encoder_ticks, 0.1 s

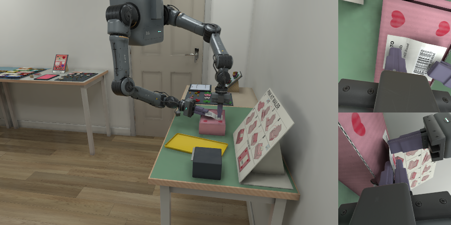R joints 4 14 -75 80 69 -8 -65, 438 -53 87, 99 3 -14, 14 1 99, 7. L joints 74 0 -111 59 -57 -1 78, 511 -35 79, 3 -13 -99, -96 -29 1, 0. Torso joints 649. Base. Camera 846 -1294 605, -42 83 -37, 89 45 -1
2099,2212,1190,2953,2834,1955,1305,7,2892,2043,785,2720,1398,2032,2936,0,649,0,0,2048

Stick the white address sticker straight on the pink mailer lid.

2097,2216,1189,2963,2835,1954,1302,14,2888,2043,783,2718,1404,2031,2934,0,648,0,0,2048
